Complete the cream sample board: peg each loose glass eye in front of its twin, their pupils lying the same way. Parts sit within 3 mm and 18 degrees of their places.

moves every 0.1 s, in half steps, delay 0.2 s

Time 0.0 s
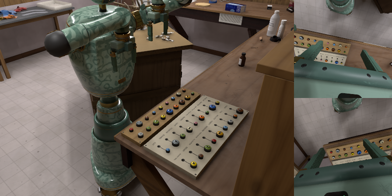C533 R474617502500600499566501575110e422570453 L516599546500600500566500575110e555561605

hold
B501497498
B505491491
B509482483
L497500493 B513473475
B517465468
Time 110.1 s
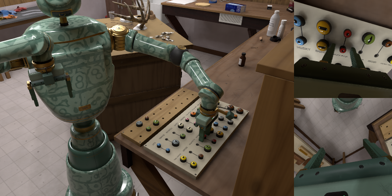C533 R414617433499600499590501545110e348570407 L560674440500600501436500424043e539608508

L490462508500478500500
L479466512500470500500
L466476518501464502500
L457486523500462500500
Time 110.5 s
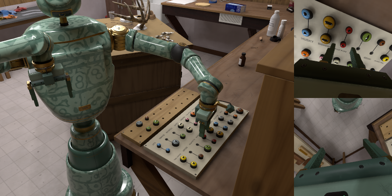C533 R414617433499600499590501545110e348570407 L558667440500600500446500416043e540605510

L452496525500462500500
L448500527501462502500
L450500526501462502500
L450500526501462502500
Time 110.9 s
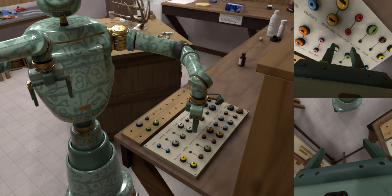C533 R414618433499600499590501545110e348570407 L549665445501600499472500404043e542605517

L447500525501462502500
L448500527503462501500
L448500527503464501500
L448500527500464500500
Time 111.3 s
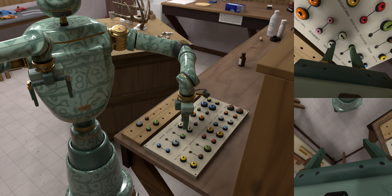C533 R414617433499600499590501545110e348570407 L538665451500600499501499400043e543607523

L448500527500462500500
L450500526501462502500
L450502526501462502500
L448500527501462502500
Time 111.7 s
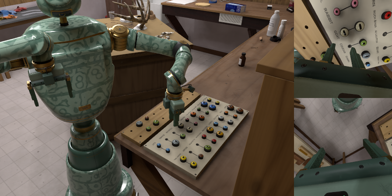C533 R414617433499600499590501545110e348570407 L527665456501600499528499404043e543609527

L448500527503462501500
L452504525502462499500
L456512524500462500500
L466522518500466500500
